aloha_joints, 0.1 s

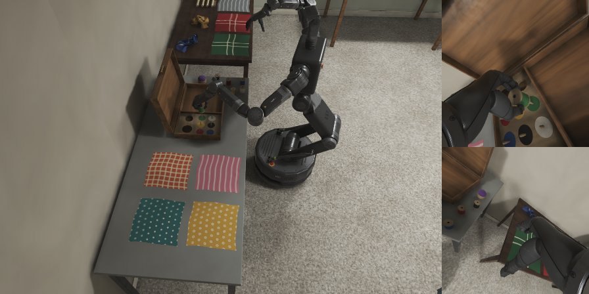R joints 129 75 -102 120 -92 75 -143, 421 -301 1122, 0 1 -100, 98 17 0, 96, tips 15 -12 123, 21 106 124, 4 106 125, -13 107 122, -28 104 102. L joints 53 52 -41 88 44 -75 38, 579 390 928, 0 0 -100, -96 -27 0, 30, tips 15 -22 124, 24 -68 125, 6 -67 125, -10 -43 56, -22 -42 51. Torso joints 294. Base. Camera -55 1702 2336, 22 -58 -78, -94 -34 -2
[0.931, 0.914, -0.708, 1.545, 0.760, -1.314, 0.672, 0.31, 0.015, -0.022, 0.124, 0.024, -0.068, 0.125, 0.006, -0.067, 0.125, -0.010, -0.043, 0.056, -0.022, -0.042, 0.051, 2.249, 1.306, -1.786, 2.096, -1.602, 1.308, -2.494, 1.00, 0.015, -0.012, 0.123, 0.021, 0.106, 0.124, 0.004, 0.106, 0.125, -0.013, 0.107, 0.122, -0.028, 0.104, 0.102, 0.294, 0.000, 0.000, 0.000]

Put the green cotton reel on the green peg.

[0.923, 0.909, -0.710, 1.539, 0.752, -1.304, 0.675, 0.15, 0.017, -0.038, 0.121, 0.023, -0.060, 0.123, 0.006, -0.060, 0.123, -0.010, -0.042, 0.056, -0.022, -0.042, 0.051, 2.249, 1.306, -1.786, 2.096, -1.602, 1.308, -2.494, 1.00, 0.015, -0.012, 0.123, 0.021, 0.106, 0.124, 0.004, 0.106, 0.125, -0.013, 0.107, 0.122, -0.028, 0.104, 0.102, 0.294, 0.000, 0.000, 0.000]
